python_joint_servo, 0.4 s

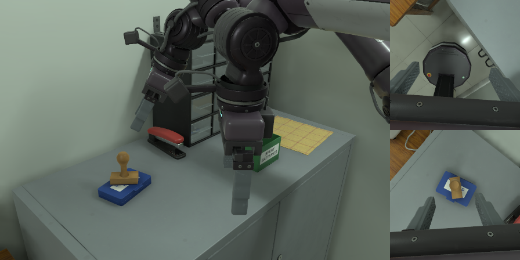R joints -34 137 42 93 -61 19 137, 614 -301 183, 47 0 -88, 0 -100 0, 62. L joints 135 0 -105 82 -84 47 167, 441 -50 191, 0 0 -100, 0 -100 0, 110. Torso joints 649. Camera 512 392 482, -2 -90 -43, -100 2 2
right.servo_j([-0.593, 2.396, 0.730, 1.620, -1.057, 0.326, 2.383])
right.gripper.move(0.062)
left.servo_j([2.362, 0.009, -1.841, 1.423, -1.460, 0.816, 2.919])
left.gripper.move(0.110)
torso.move(0.649)

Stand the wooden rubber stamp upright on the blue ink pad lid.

finish()
